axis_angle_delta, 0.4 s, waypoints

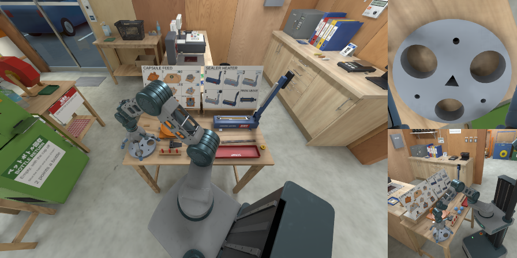R 544 -50 35, 0 0 -100, 60 80 0, 160, tips 0 -113 145, 113 0 145, 0 113 145, -113 0 145. Base. Head -52 50. Camera -12 103 746, 40 -50 -77, -78 -62 0

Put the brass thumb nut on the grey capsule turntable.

position: 0.0 0.0 -1.2; thumb: 0.0 0.4 0.2; index: -0.4 0.0 0.2; middle: 0.0 -0.5 0.2; ring: 0.4 0.0 0.3
base: 0.0 0.0 0.0
head: 0.1 0.0
